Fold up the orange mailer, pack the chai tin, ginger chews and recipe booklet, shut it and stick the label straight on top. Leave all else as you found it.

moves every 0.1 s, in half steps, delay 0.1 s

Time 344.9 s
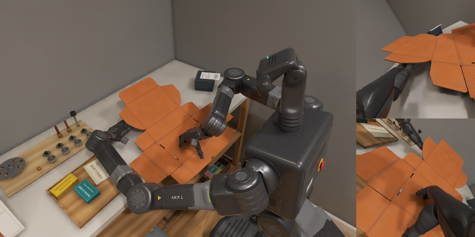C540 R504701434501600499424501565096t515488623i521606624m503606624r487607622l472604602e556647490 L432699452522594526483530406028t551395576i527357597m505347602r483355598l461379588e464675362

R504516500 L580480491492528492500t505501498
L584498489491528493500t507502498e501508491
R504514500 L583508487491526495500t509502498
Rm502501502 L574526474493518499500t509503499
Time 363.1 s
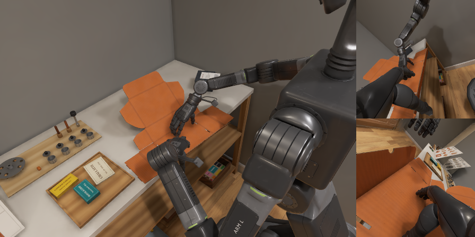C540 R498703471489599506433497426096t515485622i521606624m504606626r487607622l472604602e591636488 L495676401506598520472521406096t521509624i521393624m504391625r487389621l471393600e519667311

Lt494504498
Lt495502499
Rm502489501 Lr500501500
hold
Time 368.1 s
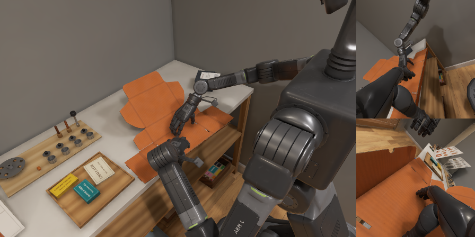C540 R498703472489599506433497426096t515485621i521606624m504606625r487607622l472604602e591636488 L495676401506598520472521406096t516513623i521394624m504393625r488393621l472397603e519667311

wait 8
Rm501497502
hold
hold
hold
Rt503507501
Rm500497502
Rt503507502
Rt503507502
hold
hold
Rt504508502
hold
hold
hold
hold
hold
Rm500498501 L457508518501492493500t499497501i500503501m500503500r500503500l500501500
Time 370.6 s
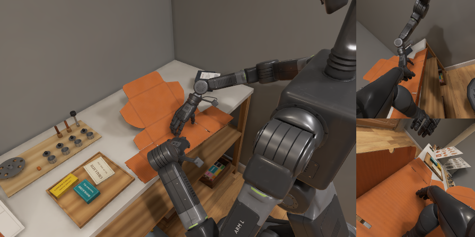C540 R498703472489599506433497426096t515485621i521606624m504606626r487607622l472604602e591636488 L495676401506598520472521406096t516513623i521394624m504393625r488393621l472397603e519667311

L418518532502484484500t499494502i500505501l500502501
L399522539502476480500i500505501m500505500r500505500
L402524540503472477500t500492502i500503501m500501500r500506500l499501501e473502555
L402526540503470477500t501481502i500508502m500503500e477502555
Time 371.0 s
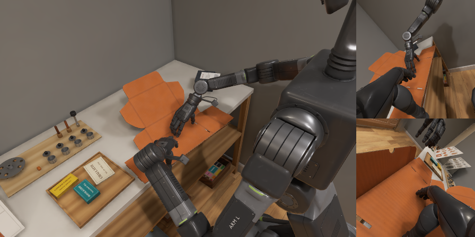C540 R498703472489599506433497426096t515485621i521606624m504606625r487607622l472604602e591636488 L480680407514596523487525404094t515507625i521399625m504398625r488398621l473401605e512667321

L405528537503472477500t500497500i500505500m500505500r500504500l500502501e475498554
R509538501 L407530536504470479500t500502498i500502499r500503500
L408532538506470478500t500504498i500500499m500505500r500505500l500503501
L411534537504470479500t500499499i500503499m500505500l500503501
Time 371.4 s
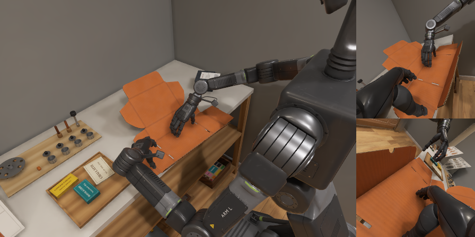C540 R498703472489599506433497426096t515485621i521606624m504606625r487607622l472604602e591636488 L461685414525592530512528405082t515501625i521405626m504402625r488404621l472403606e506666332

L415536540504470479500t500496500i500504500m500505500r499504500l500502501
L420542546504474483500t500495500i500501500m500501500l500502501
L424548553502480488500t500487500i500505501m500503500
L433542562500488494500t499500500i500502500r500501500l500499500
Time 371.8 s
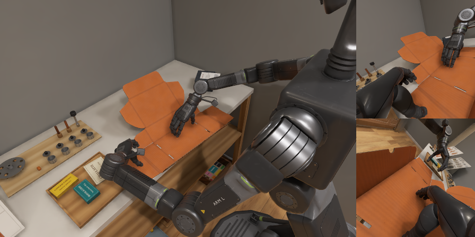C540 R498703472489599506433497426096t515485621i521606624m504606625r487607622l472604602e591636488 L444693423531587539533528410073t515496624i521408625m504407625r487408621l472406608e499661345

L438532571t500504500i500501500l500501500
L471518571t500506500
L509508563499500503500
R511538500 L537498548496502502500
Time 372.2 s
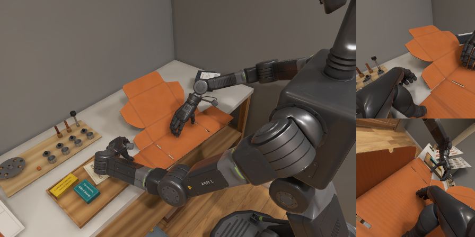C540 R498703472489599506433497426096t516485621i521606624m505606625r487607622l472604602e591636488 L435698436532586540537527411072t515497624i521410626m504409625r487409621l473411609e492652359

L546488528491504499500
L546474501483508496500
L539466475474512494500
L537468459470514495500
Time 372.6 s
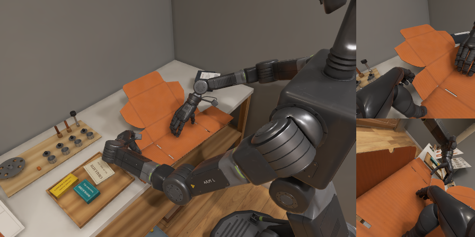C540 R498703472489599506433497426096t515485621i521606624m504606625r487607622l472604602e591636488 L443696440534588533535521409073t515497624i520409626m504409625r487409621l473411609e496655358

L540476455470514495500i501501500
L553486461477508503500
L561492470488500513500i501502500
Rm499498502 L569494489498494522500
